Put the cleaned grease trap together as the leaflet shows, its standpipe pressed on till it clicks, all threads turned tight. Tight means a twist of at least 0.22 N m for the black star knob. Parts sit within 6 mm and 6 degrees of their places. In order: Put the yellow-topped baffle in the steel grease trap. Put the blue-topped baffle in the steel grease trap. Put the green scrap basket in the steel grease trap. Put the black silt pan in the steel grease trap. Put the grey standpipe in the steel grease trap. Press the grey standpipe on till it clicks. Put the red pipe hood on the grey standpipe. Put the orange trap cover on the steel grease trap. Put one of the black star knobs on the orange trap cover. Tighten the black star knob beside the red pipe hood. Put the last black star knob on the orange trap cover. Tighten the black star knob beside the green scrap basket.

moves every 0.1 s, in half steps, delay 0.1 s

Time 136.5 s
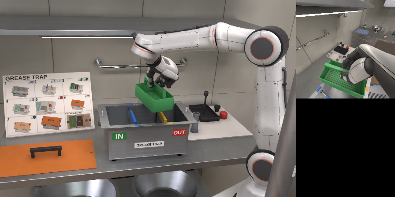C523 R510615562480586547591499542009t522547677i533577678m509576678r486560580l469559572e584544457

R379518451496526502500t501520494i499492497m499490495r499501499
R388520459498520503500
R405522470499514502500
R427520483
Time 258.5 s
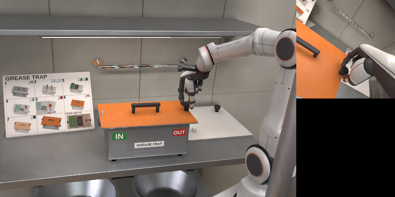C523 R550637568500600500478500598015t510540677i530589678m509564599r486559588l469557579e600542445

Rt513511497i493492497
Rt511512497i496491497
Rt504498499i497503500
Rt502496499i499506500
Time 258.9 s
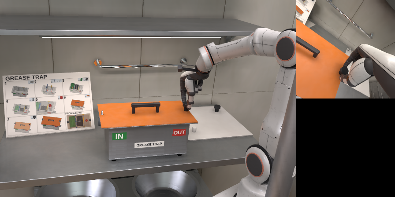C523 R550637568500600500478500598018t519538677i522591678m510564599r486559588l469557579e600542445

Rt499496499i501505500
Rt492499500i509502500
Rt483504500i516496500
Rt480509500i520491500
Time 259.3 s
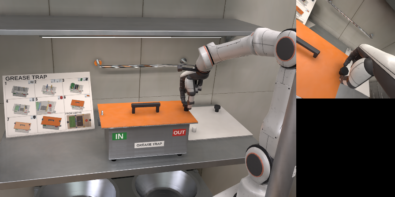C523 R550637568500600500478500598024t515535676i527596678m509564599r486559588l469557579e600542445

Rt485511500i514490500
Rt495511500i505490499
Rt504512500i496489498
Rt509512499i493488497
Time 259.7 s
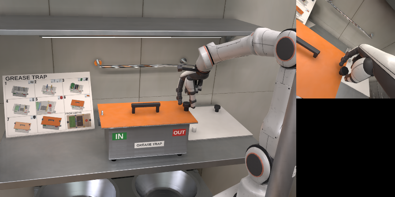C523 R550637567500600500478500598006t498546677i542582677m509564599r486559588l469557579e600542445

Rt511508500i495493498
Rt511507500i496495499
Rt512506499i494496498
R500500500t513506499i493497498
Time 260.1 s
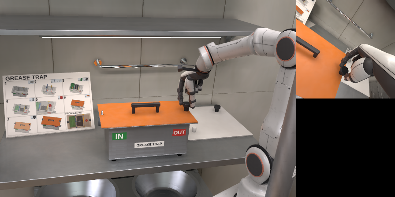C523 R550637567500600500478500598006t501546677i540582678m509564599r486559588l469557579e600542445

Rt514506498i491496497
Rt515507498i491496497
Rt515509497i491494497
Rt514510497i492493497
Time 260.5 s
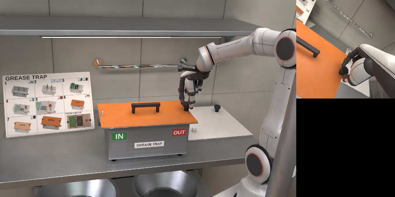C523 R550637568500600500478500598015t510540677i530589678m509564599r486559588l469557579e600542445

Rt512511497i494491498
Rt506499500i496502501
Rt503497500i498505501
Rt501496500i500505500
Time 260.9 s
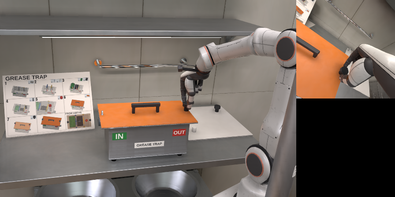C523 R550637568500600500478500598020t520537677i521593678m510564599r486559588l469557579e600542445

Rt495497500i506503500
Rt486501500i514499500
Rt480507500i519493500
Rt481511500i517490500
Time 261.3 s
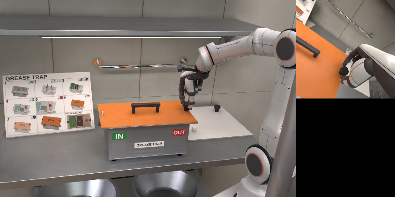C523 R550637568500600500478500598023t511535677i531595679m509564599r486559588l469557579e600542445

Rt491511500i509490499
Rt501512499i499490498
Rt509512499i494488497
Rt511508500i494491498
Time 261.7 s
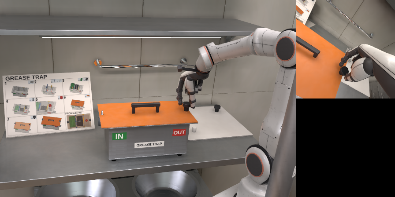C523 R550637567500600500478500598005t499547677i542582677m509564599r486559588l469557579e600542445

Ri495495499
Rt511506499i495496498
Rt511506499i493496498
Rt513506498i492496497
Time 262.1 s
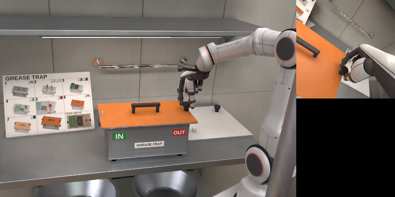C523 R550637567500600500478500598007t502545677i539583678m509564599r486559588l469557579e600542445

Rt515507498i491496497
Rt515508497i491495497
Rt515509497i492493497
Rt513511497i493492497
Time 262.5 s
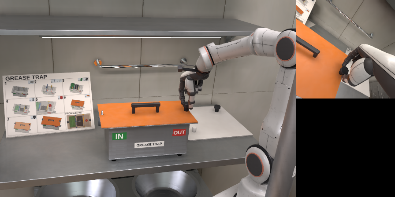C523 R550637568500600500478500598017t514539677i527590678m509564599r486559588l469557579e600542445

Rt507500500i495502500
Rt504498500i497504501
Rt502496500i499506501
Rt498497500i502504500
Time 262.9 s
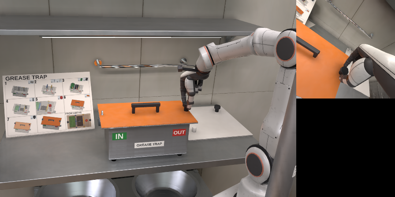C523 R550637568500600500478500598021t520537677i521594678m510564599r486559588l469557579e600542445

Rt489499500i510501500
Rt482505500i518495500
Rt480510500i520490500
Rt487511499i513489499
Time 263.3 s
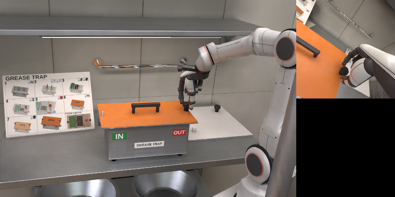C523 R550637568500600500478500598021t506537677i536594679m509564599r486559588l469557579e600542445

Rt497511500i502490499
Rt506512499i495489498
Rt510512499i493489497
Rt510507500i495494498
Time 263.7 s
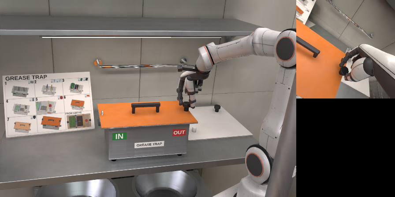C523 R550637567500600500478500598004t499548677i541581677m509564599r486559588l469557579e600542445

Rt510506500i495495498
Rt511505499i494496498
Rt513505499i493496498
Rt515506498i492496497
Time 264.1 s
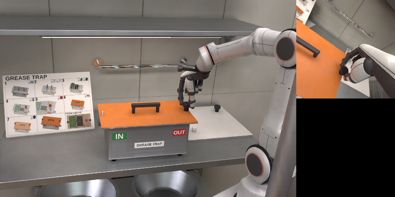C523 R550637568500600500478500598008t503544677i538584678m509564599r486559588l469557579e600542445

Rt516507498i491495497
Rt515509497i491494497
Rt514510497i492492497
Rt512511497i495491498
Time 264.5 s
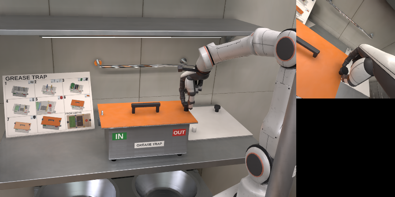C523 R550637568500600500478500598017t514539677i526590678m509564599r486559588l469557579e600542445

Rt505499499i496503500
Rt503496500i499506500
Rt500496500
Rt493498500i507503500
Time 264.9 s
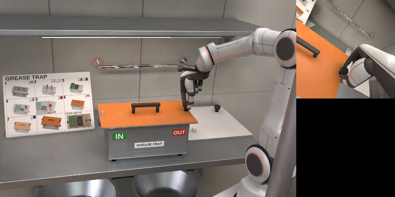C523 R550637568500600500478500598022t521536676i522595678m510564599r486559588l469557579e600542445

Rt484503500i515497500
Rt479508500i519492500
Rt482511500i516490500
Rt493511500i507490500
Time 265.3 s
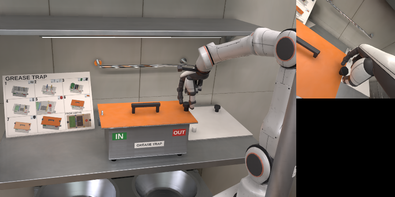C523 R550637568500600500478500598017t502539677i539591678m509564599r486559588l469557579e600542445

Rt503512500i498489499
Rt510512499i493488497
Rt511508500i494492498
Rt511506500
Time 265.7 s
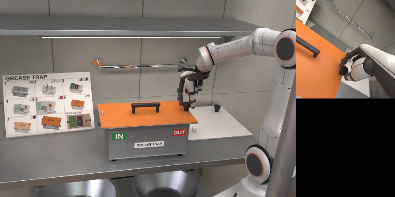C523 R550637567500600500478500598003t499548677i541581678m509564599r486559588l469557579e600542445

Rt512505500i495496498
Rt512506498i493496497
Rt514506498i492496497
Rt515507497i491496497
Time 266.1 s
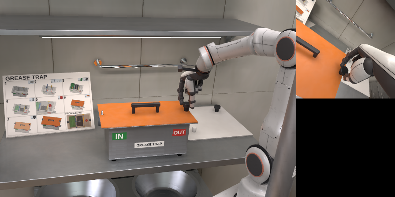C523 R550637568500600500478500598011t505543677i535586678m509564599r486559588l469557579e600542445

Rt515508498i491494498
Rt514510497i491493497
Rt512511497i493492497
Rt506500500i495502500
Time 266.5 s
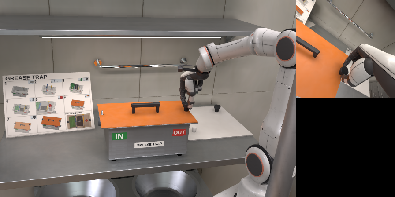C523 R550637568500600500478500598017t516539677i524591678m509564599r486559588l469557579e600542445

Rt504497500i498505500
Rt503496500i499506500
Rt498497500i504504500
Rt488500499i512500500
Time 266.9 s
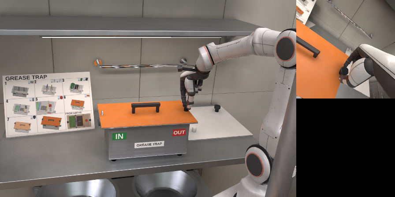C523 R550637568500600500478500598024t520535677i522597678m510564599r486559588l469557579e600542445

Rt481506500i519494500
Rt480511500i518490500
Rt489511500i511490500
Rt499512500i501489499
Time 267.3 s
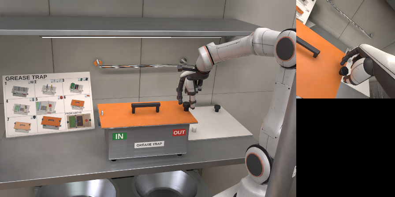C523 R550637568500600500478500598011t498543677i544588678m509564599r486559588l469557579e600542445

Rt508512499i495488498
Rt510512499i493489497
Rt510507499i495494498
Rt511506500i495495498
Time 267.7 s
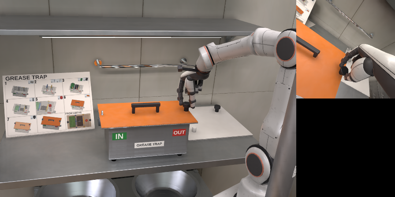C523 R550637567500600500478500598004t500547677i541581677m509564599r486559588l469557579e600542445

Rt513506499i494496498
Rt514506499i492497498
R500500500t516506498i491497497
Rt516507498i490495497
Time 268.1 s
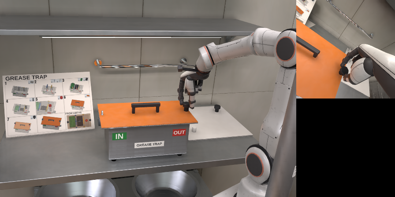C523 R550637568500600500478500598012t505542677i535586678m509564599r486559588l469557579e600542445

Rt516509497i491494497
Rt515510498i493493498
Ri495492498
Rt509508498i498495498
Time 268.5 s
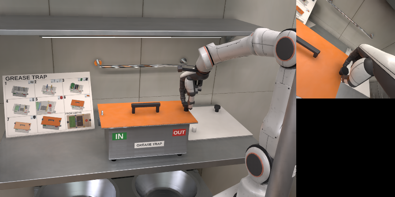C523 R550637568500600500478500598017t513539676i524590678m509564599r486559588l469557579e600542445

Rt507501499i498501499
Rt507496500i499506500
hold
Rt502497500
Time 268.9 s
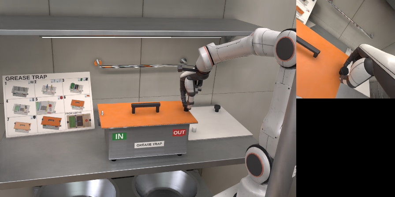C523 R550637568500600500478500598022t520536676i522594677m510564599r486559588l469557579e600542445

hold
hold
hold
Rt500501500i499501500m500500502r500499502l500500501
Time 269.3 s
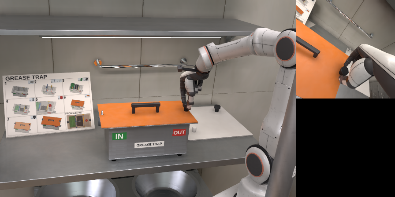C523 R550637568500600500478500598025t521534676i522596678m510564599r486559588l469557579e600542445

Ri499502500m499500503r500497505l500500502
Rm499500503l500500502
Rt500505500i500496500m499498505r499499504l501499504
Ri500496500m500498504
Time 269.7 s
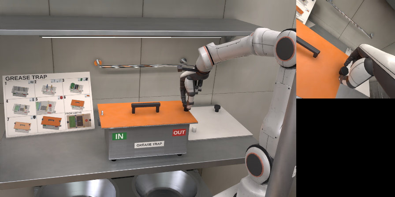C523 R550637568500600500478500598025t521535676i521598678m509564602r486556592l469557581e600542445

Ri500496500
Rt500498500i500495500
Rt500498500
Ri500495500
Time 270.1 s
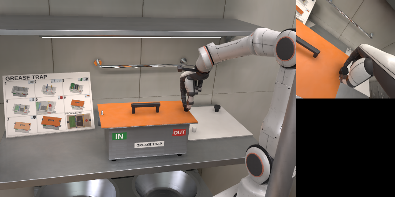C523 R550637568500600500478500598020t521536676i522594678m509562605r486557594l470556584e600542445

Rt501508499i501494498m500500499r500500499l500500499
Rt501514497i501488496m500499495r500500496l500500496
R501500498500504500500t501514497l501501496
R501498498500510500500t501513497i502487497m500500495r500500496l501501496
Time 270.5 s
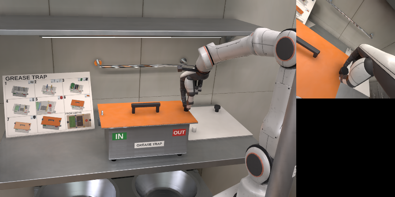C523 R550637568500600500479500598017t521538676i522592678m509561602r486557592l469556582e600542445

R501498498500516500500t501513497m500500495r500500496l501501497
R503498499500520500500t502514497i502486496r500500496l501501497
R501498498500520500500t503514497i501485496m500500496r500501496l500501497
R501498498500518500500t504517496i502483495m500500496r500501496l500501497
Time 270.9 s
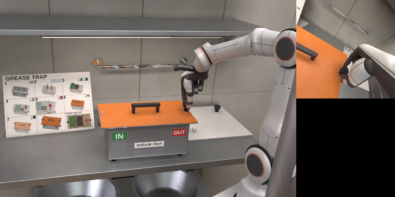C523 R550637568499600500491500600016t519539676i522591678m509561597r486557587l470558578e600542445

R503498499498518499500t506521495i502480494m500500496r500501496l500501497
R503498499498520499500t507524494i503477493m500500496r500501496l500501497
R502498497500518500500t508526492i503475491m500501497r500501497l500501497
R504498498500512500500t510529491i504473490r500502498
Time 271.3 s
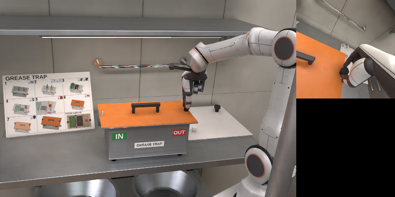C523 R549637568499600500505500600016t516539676i523591678m509562591r486558582l469559573e599542447

R504498498500508500500m500502498r499502498
R504498498500508500500t511528492m500502498
R502498497498508499500r499502499
R501498498498508499500
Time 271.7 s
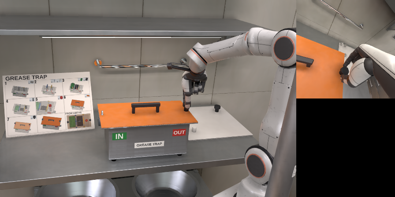C523 R550637568499600500510500600016t516540676i524591678m509564589r485560580l469559572e599542447

R501498498500508500500t513528492i502474491
R502498497500508500500
R502498497500508500500
R504498498500508500500
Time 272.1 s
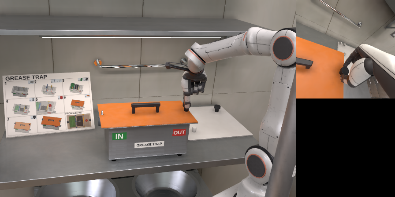C523 R550637568499600500514500599017t516540676i523591678m509564589r485561580l469560572e599542448

R502498497500508500500t514529491
R502498497498508499500
R502498497498508499500
R501498498500500500500
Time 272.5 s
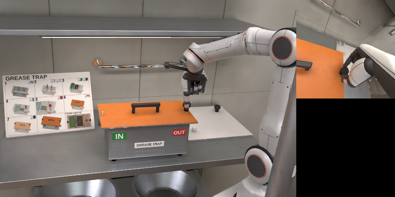C523 R550637568500600500519500598017t517540676i523591678m509564589r485561580l469560572e598542448

Rt515529491
hold
hold
hold
